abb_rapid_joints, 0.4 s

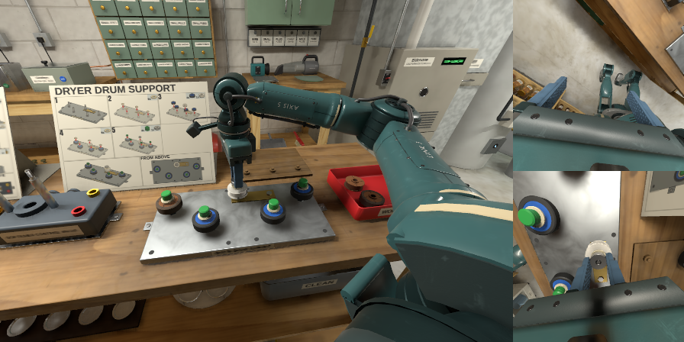R joints 96 54 -84 102 -84 99 158, 457 -257 81, 0 1 -100, 94 -33 0, 27. L joints -6 131 43 107 141 -104 42, 309 271 302, 0 1 -100, 0 -100 -1, 110. Torso joints 257. Base. Head -37 34. Camera 100 -53 384, 66 -49 -56, -60 -80 0
T_ROB_R: MoveAbsJ [96.4,54.0,-84.5,102.0,-83.6,99.2,158.0], vmax, fine, tool0;
T_ROB_R: g_MoveTo 27.4;
T_ROB_L: MoveAbsJ [-5.8,131.5,43.2,106.5,140.7,-103.7,41.7], vmax, fine, tool0;
T_ROB_L: g_MoveTo 110.0;
Set_torso [257.5];
Set_base [0.0,0.0,0.0];
Set_head [-36.6,34.4];

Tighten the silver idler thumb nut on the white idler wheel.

T_ROB_R: MoveAbsJ [96.6,53.7,-84.6,101.7,-83.6,99.7,158.2], vmax, fine, tool0;
T_ROB_R: g_MoveTo 42.3;
T_ROB_L: MoveAbsJ [-5.9,131.5,43.2,106.5,140.8,-103.8,41.7], vmax, fine, tool0;
Set_base [-0.1,0.0,0.0];
Set_head [-36.5,34.4];
